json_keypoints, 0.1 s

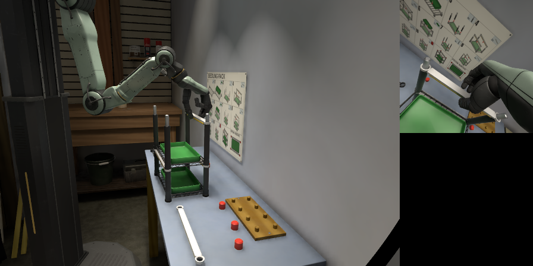R 547 35 305, 3 2 -100, 90 44 4, 25, tips 19 34 148, 31 78 150, 7 78 150, -13 49 75. Base. Camera 666 -1016 476, -10 97 -23, 99 10 2
{"arm": {"points": [542.9, 32.1, 425.0, 526.5, 24.9, 304.2, 566.7, 44.3, 305.9], "thumb": [19.3, 34.0, 148.4], "index": [30.6, 77.7, 149.6], "middle": [7.5, 77.8, 150.2], "ring": [-13.4, 48.7, 75.4]}, "base": [0.0, 0.0, 0.000]}

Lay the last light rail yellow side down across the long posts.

{"arm": {"points": [542.9, 32.1, 425.0, 526.4, 24.8, 304.2, 566.8, 44.4, 305.9], "thumb": [19.4, 33.8, 148.4], "middle": [7.4, 77.2, 150.2], "ring": [-13.4, 48.6, 78.8]}, "base": [0.1, 0.0, 0.000]}
